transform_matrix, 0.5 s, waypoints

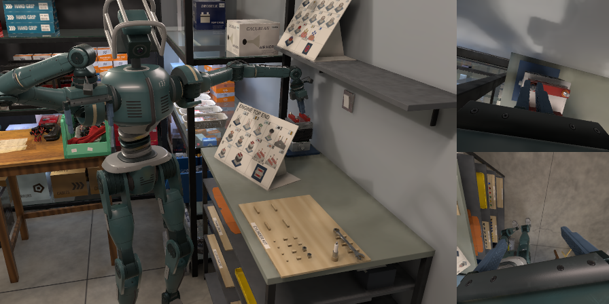R 360 -298 418, 0 0 -100, 0 -100 0, 110. L 117 852 202, 10 26 -96, 94 -33 1, 12. Base. Camera 1558 -643 842, -75 53 -40, 58 82 1
right matrix: 1.000 0.000 -0.002 0.360 0.000 -1.000 0.001 -0.298 -0.002 -0.001 -1.000 0.418; gripper: 0.110
left matrix: 0.313 0.944 0.104 0.117 0.908 -0.330 0.257 0.852 0.277 0.014 -0.961 0.202; gripper: 0.012
base: 0.000 0.000 0.000

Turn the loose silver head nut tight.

right matrix: 1.000 -0.001 -0.002 0.360 -0.001 -1.000 0.000 -0.299 -0.002 0.000 -1.000 0.417
left matrix: 0.854 0.451 0.260 0.114 0.434 -0.893 0.121 0.854 0.287 0.009 -0.958 0.204; gripper: 0.009
base: 0.001 0.000 0.000
